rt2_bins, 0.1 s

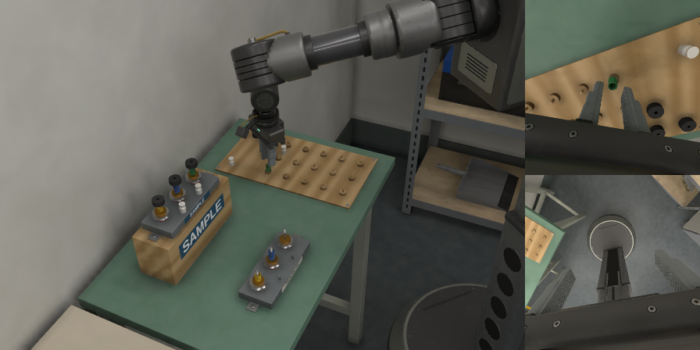R 306 -82 478, 0 0 -100, 0 -100 0, 110. L 383 531 51, 1 0 -100, 99 15 1, 26. Base. Camera -889 999 1125, 72 -26 -64, -37 -93 -5

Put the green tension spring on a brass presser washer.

0 128 128 128 128 128 128 0 127 128 124 128 128 128 195 128 128 128
